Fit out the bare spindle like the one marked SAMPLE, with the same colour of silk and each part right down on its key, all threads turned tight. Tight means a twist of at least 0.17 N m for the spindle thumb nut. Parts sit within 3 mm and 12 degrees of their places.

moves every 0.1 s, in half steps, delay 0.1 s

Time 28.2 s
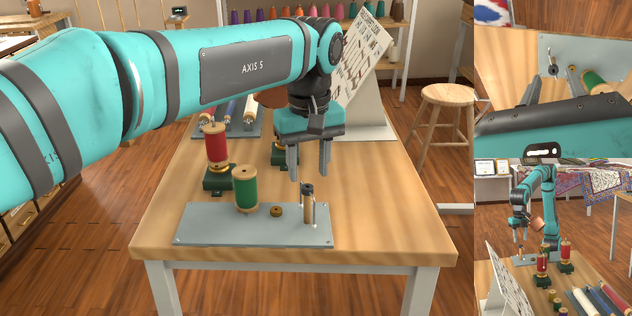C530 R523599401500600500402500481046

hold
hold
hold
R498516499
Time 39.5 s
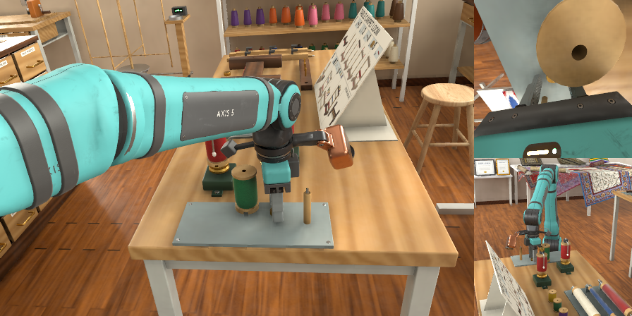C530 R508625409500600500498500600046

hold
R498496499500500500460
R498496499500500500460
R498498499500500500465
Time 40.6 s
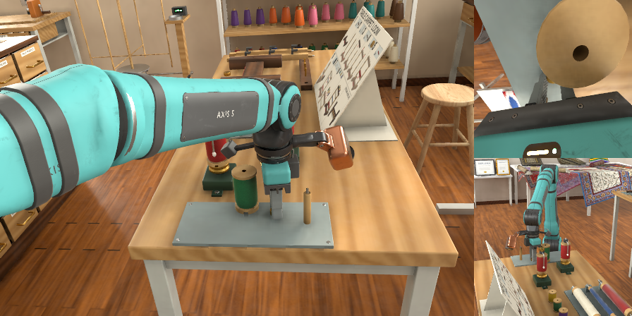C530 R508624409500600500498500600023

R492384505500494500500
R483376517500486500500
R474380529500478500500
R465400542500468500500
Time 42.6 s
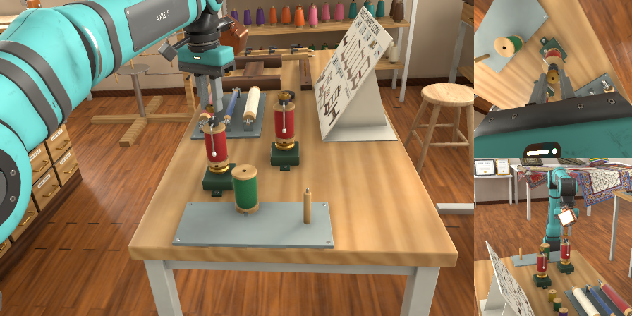C530 R478582445501600500417501556023

R501498498
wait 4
R501498496
hold
hold
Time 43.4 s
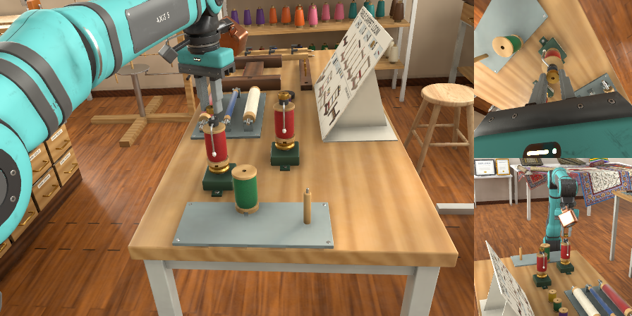C530 R478583445500600500417500556023

hold
R499504497
R499510497
R499512497
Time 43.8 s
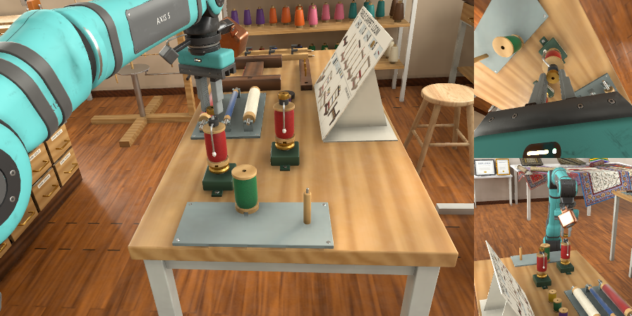C530 R479583445500600500417500556023

R499510497
R499506497
R499506497
hold
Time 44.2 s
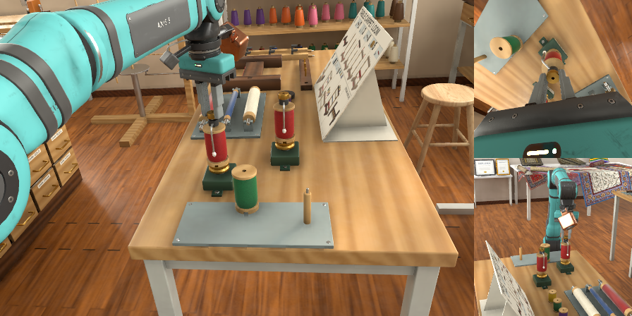C530 R479585445500600500417500556023

hold
R499500497500542500500
R499500497500584500500
R499500497500616500500
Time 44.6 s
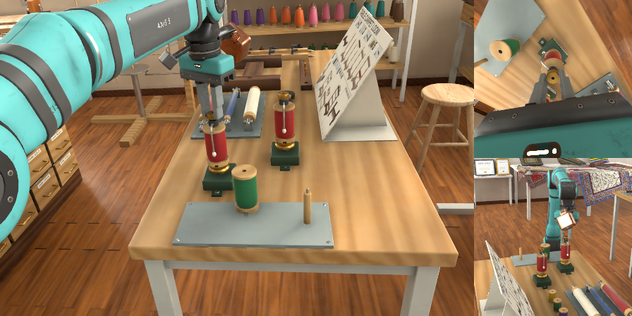C530 R479586445500600500420500561023

R499500497500624500500
R499500497500626500500
R499502497500626500500
R499500497500626500500
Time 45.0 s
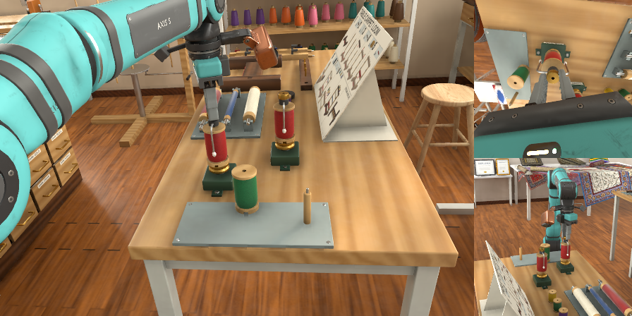C530 R479586445500600500491500600023

R499500497500626500500
R499500497500626500500
R499500497500626500500
R499500497500626500500
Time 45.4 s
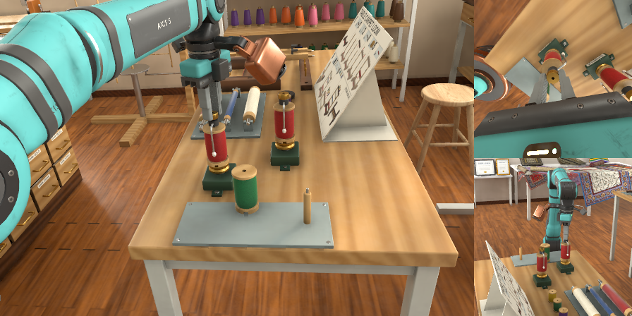C530 R479586445500600500555500584023

R499500497500626500500
R499500497500626500500
R498500499500620500500
R498500499500584500500
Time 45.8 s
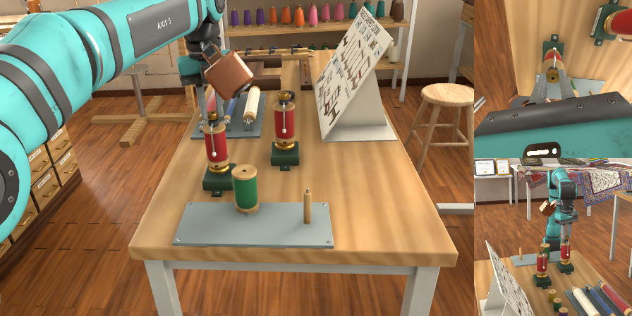C530 R478586445500600500598500522023

hold
R499500497500512500500
hold
hold
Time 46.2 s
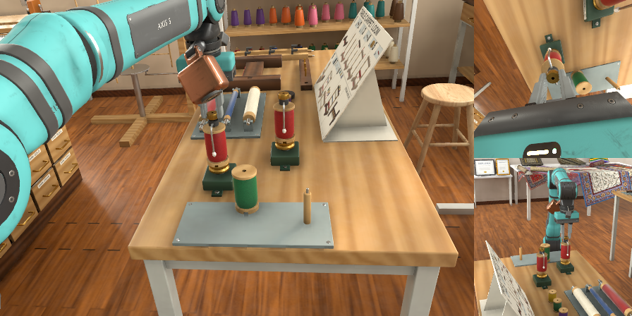C530 R478586445500600500599500485023

R499502497500500500511
hold
hold
hold
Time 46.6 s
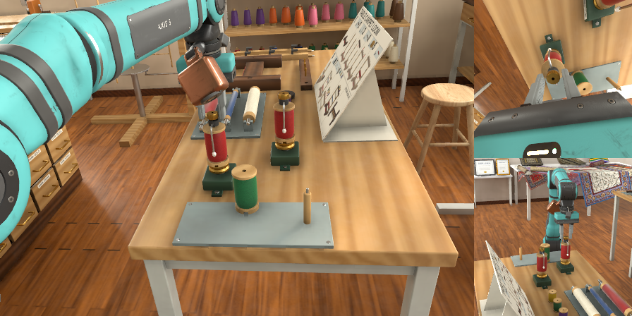C530 R478586445500600500599500485034

R501496498500492500500
R501496498500454500500
R501496498500410500500
R499496497500378500500
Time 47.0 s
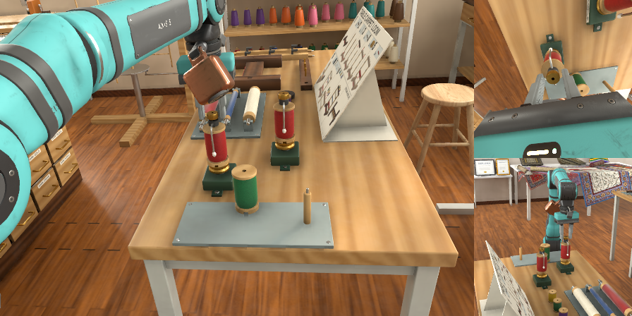C530 R479586445500600500600500500034

R499498497500366500500
R499498497500364500500
R499498497500364500500
R499496497502364501500
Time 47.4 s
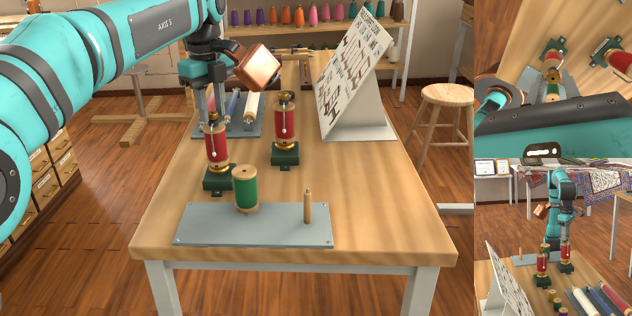C530 R478586445500600499568501573034

R499496497502364501500
R501496498503366499500
R501496498503366499500
R501496498500364500500
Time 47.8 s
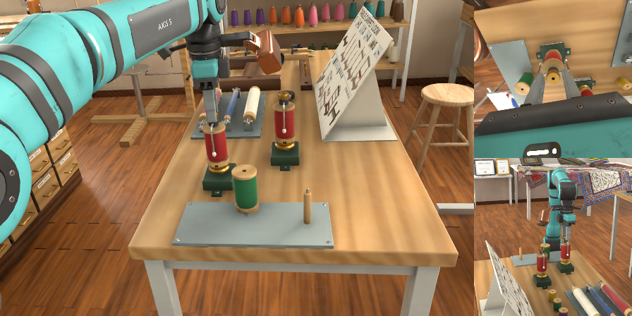C530 R479586445500600500492500600034

R499498497500364500500
R498498499500364500500
R499498497502364501500
R501496498502364501500
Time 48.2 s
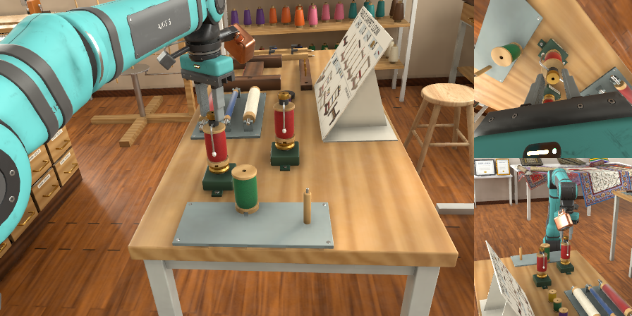C530 R478586445500600499427501569034

R501496498502366501500
R501496498500366500500
R499498497500364500500
R499498497499364502500
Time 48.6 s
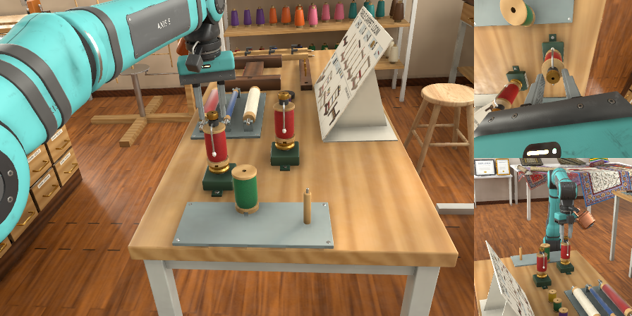C530 R479586445500600500400500492034

R499498497499364502500
R501496498499366502500
R501496498500364500500
R501496498500364500500
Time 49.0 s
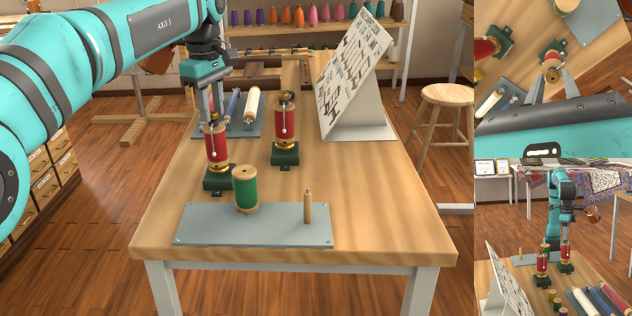C530 R479586445500600500448500415034

R498498499500364500500
R498498499498366499500
R498498499498366499500
R501496498498364499500
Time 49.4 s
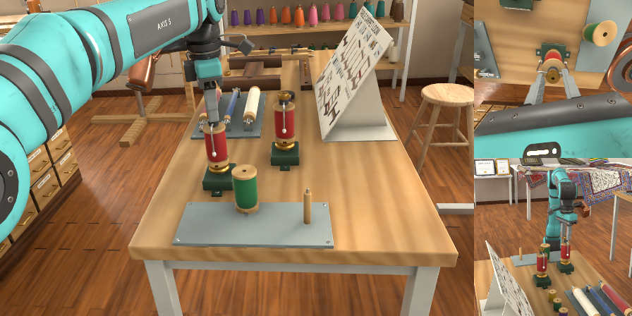C530 R478586445500600500528500404034

R501496498500372500500
R501496498500410500500
R499498497
hold
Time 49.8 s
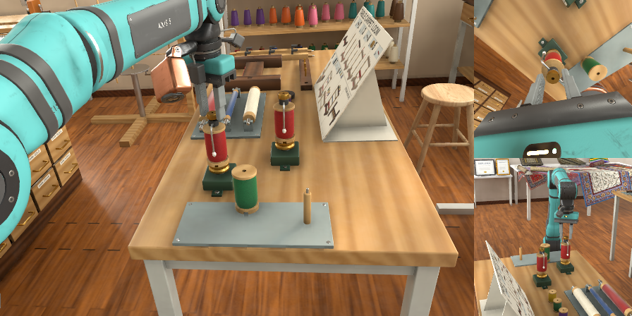C530 R479586445500600500583500444034

hold
hold
R499496497500500500466
hold
